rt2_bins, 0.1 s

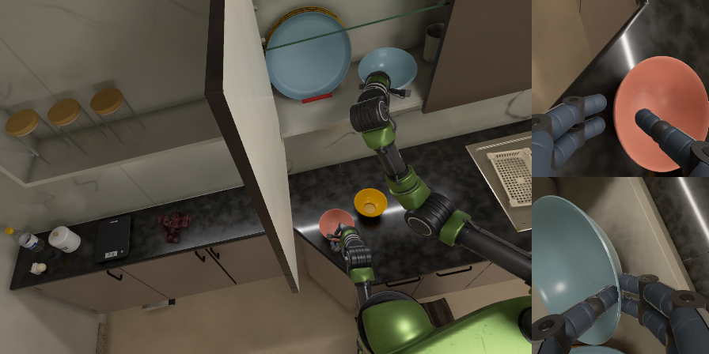R 722 59 679, 60 -32 -74, -67 30 -67, 0, tips 0 -9 145, 12 5 145, -12 4 146. L 525 244 103, 40 30 -87, 90 -33 30, 26, tips 0 22 146, 12 -21 147, -12 -21 147. Base. Camera -32 356 1474, 56 8 -83, -12 -98 -18

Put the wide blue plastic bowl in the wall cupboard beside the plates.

0 128 127 128 128 128 128 255 128 128 128 128 128 128 128 128 128 128 128 128 128 128 128 202 128 128 128 128 128 128 128 128 128 128 128 128
